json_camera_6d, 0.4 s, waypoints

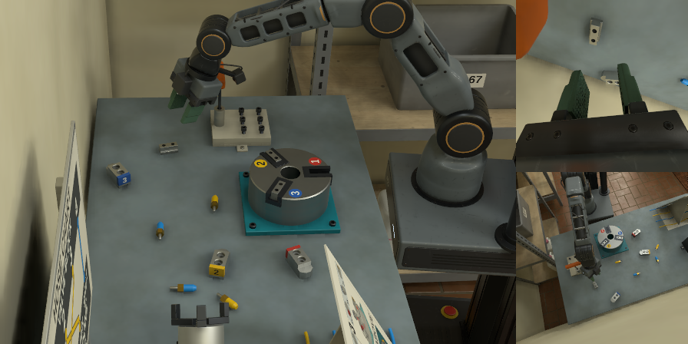R -157 -130 1809, -39 73 57, 60 67 -44, 38. Base. Camera 1162, 5 -78 -63
{"arm": {"position": [-0.157, -0.130, 1.809], "rotation": [0.702, -0.168, 0.692, 0.598, 0.667, -0.445], "gripper": 0.038}, "base": [0.000, 0.000, 0.000]}

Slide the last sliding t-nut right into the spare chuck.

{"arm": {"position": [-0.209, -0.090, 1.856], "rotation": [0.901, 0.044, 0.432, 0.320, 0.605, -0.729], "gripper": 0.038}, "base": [0.000, 0.000, 0.000]}
